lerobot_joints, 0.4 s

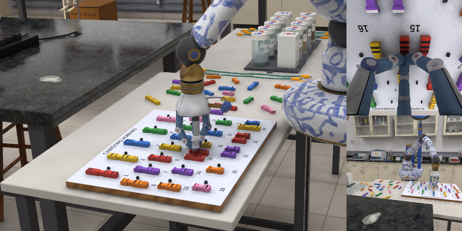R joints -59 42 -17 99 16 41 -25, 393 350 896, 1 0 -100, 51 86 0, 0, tips 0 -8 145, 6 4 145, -7 4 144. Torso joints 579. Base. Camera -128 1631 1506, 38 -85 -35, -92 -39 -5
{"j1.pos": -59.0, "j2.pos": 41.8, "j3.pos": -16.6, "j4.pos": 99.3, "j5.pos": 15.9, "j6.pos": 41.1, "j7.pos": -25.2, "grip.pos": 0, "thumb_x.pos": 0.0, "thumb_y.pos": -8.4, "thumb_z.pos": 144.5, "index_x.pos": 6.3, "index_y.pos": 4.0, "index_z.pos": 145.0, "middle_x.pos": -6.6, "middle_y.pos": 3.6, "middle_z.pos": 144.5, "t1.pos": 578.9, "forward.pos": 0.0, "left.pos": 0.0, "turn_left.pos": 0.0}

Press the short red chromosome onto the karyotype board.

{"j1.pos": -58.5, "j2.pos": 43.9, "j3.pos": -15.9, "j4.pos": 98.7, "j5.pos": 16.2, "j6.pos": 39.8, "j7.pos": -25.6, "grip.pos": 0, "thumb_x.pos": 0.0, "thumb_y.pos": 3.7, "thumb_z.pos": 138.3, "index_x.pos": -10.5, "index_y.pos": -6.1, "index_z.pos": 132.8, "middle_x.pos": 9.9, "middle_y.pos": -5.7, "middle_z.pos": 133.2, "t1.pos": 577.6, "forward.pos": 0.0, "left.pos": -0.1, "turn_left.pos": 0.0}
